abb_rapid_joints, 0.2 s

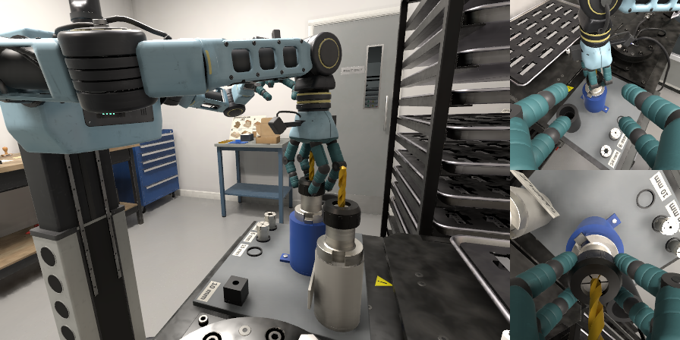R joints 83 1 -76 53 -103 96 89, 562 1 184, 0 0 -100, -78 62 0, 32, tips 21 -24 130, 19 25 131, -19 25 131, -19 -24 131. L joints 50 69 -27 125 101 -62 82, 468 149 367, 44 -70 -56, -85 -53 0, 49, tips 19 32 131, 19 -33 131, -19 -33 131, -19 32 131. Torso joints 789. Base. Camera 626 -464 325, -35 91 -24, 94 35 -4
T_ROB_R: MoveAbsJ [83.4,1.5,-76.5,53.2,-103.3,96.4,88.8], vmax, fine, tool0;
T_ROB_R: g_MoveTo 32.5;
T_ROB_R: Set_thumb [20.7,-23.7,130.3];
T_ROB_R: Set_index [18.6,24.9,130.6];
T_ROB_R: Set_middle [-18.6,24.6,130.9];
T_ROB_R: Set_ring [-18.6,-23.6,130.7];
T_ROB_L: MoveAbsJ [49.7,69.0,-27.0,125.3,100.6,-62.5,81.6], vmax, fine, tool0;
T_ROB_L: g_MoveTo 48.8;
T_ROB_L: Set_thumb [18.5,32.1,130.6];
T_ROB_L: Set_index [18.6,-32.8,131.0];
T_ROB_L: Set_middle [-18.6,-32.7,130.9];
T_ROB_L: Set_ring [-18.6,32.5,130.6];
Set_torso [789.2];
Set_base [0.0,0.0,0.0];

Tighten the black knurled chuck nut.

T_ROB_R: MoveAbsJ [83.7,1.3,-76.4,53.0,-103.1,96.7,88.8], vmax, fine, tool0;
T_ROB_R: g_MoveTo 42.9;
T_ROB_R: Set_thumb [20.2,-31.1,130.2];
T_ROB_R: Set_index [18.6,32.4,130.6];
T_ROB_R: Set_middle [-18.6,32.0,130.8];
T_ROB_R: Set_ring [-18.6,-31.5,130.7];
T_ROB_L: g_MoveTo 48.5;
T_ROB_L: Set_thumb [18.7,32.7,130.9];
T_ROB_L: Set_middle [-18.6,-33.1,131.2];
T_ROB_L: Set_ring [-18.6,32.5,130.7];
